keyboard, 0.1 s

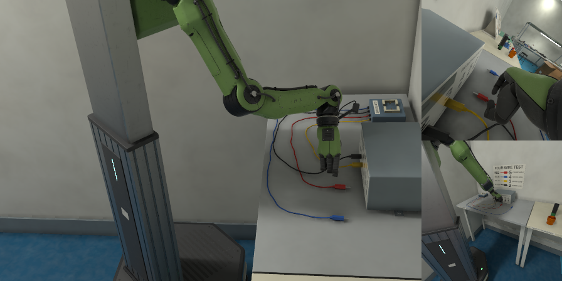R 272 1018 1292, 7 99 -11, -22 -9 -97, 7, tips 18 31 106, 18 63 108, 6 43 74, -10 40 66. Base. Camera 1061, -5 56 83, 100 9 0

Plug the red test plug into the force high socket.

> a3 f1 s5 k1
